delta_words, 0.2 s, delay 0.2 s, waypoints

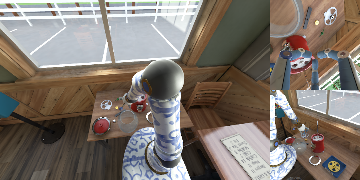R -72 633 443, -23 84 49, -36 -54 76, 18, tips 0 -18 133, 14 8 133, -14 8 133. Base. Head -7 49. Camera 883, 0 75 66, 100 0 0

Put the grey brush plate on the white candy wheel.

R left 56 down 12 away 8 ccw 5 close 2t500500500i499499500m501499500 B500500500
